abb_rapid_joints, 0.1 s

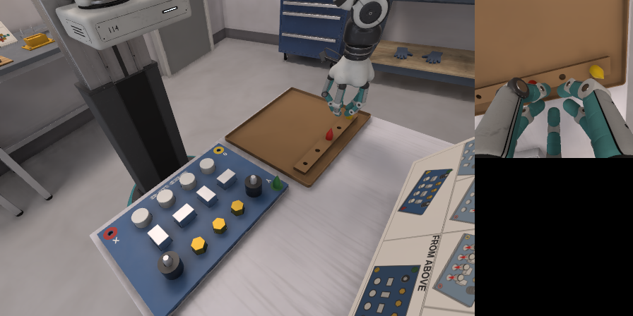R joints -25 67 62 0 51 5, 678 287 97, 0 -1 -100, 94 35 0, 26, tips 0 -21 147, 20 -6 146, 13 17 147, -12 17 147, -20 -7 147. Torso joints 807. Camera 874 -326 513, -51 48 -71, 74 67 -8
MoveAbsJ [-25.0,67.3,61.6,-0.5,51.2,4.9], vmax, fine, tool0;
g_MoveTo 25.9;
Set_thumb [0.0,-20.9,146.7];
Set_index [19.7,-5.8,146.1];
Set_middle [12.6,17.2,146.7];
Set_ring [-12.2,16.7,147.0];
Set_little [-20.0,-6.5,146.7];
Set_torso [807.1];

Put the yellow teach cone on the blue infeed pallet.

MoveAbsJ [-28.5,72.0,52.7,-0.2,55.2,8.1], vmax, fine, tool0;
g_MoveTo 26.3;
Set_index [20.2,-5.8,145.9];
Set_middle [13.1,17.7,146.6];
Set_ring [-12.0,16.7,147.0];
Set_little [-19.8,-6.6,146.7];
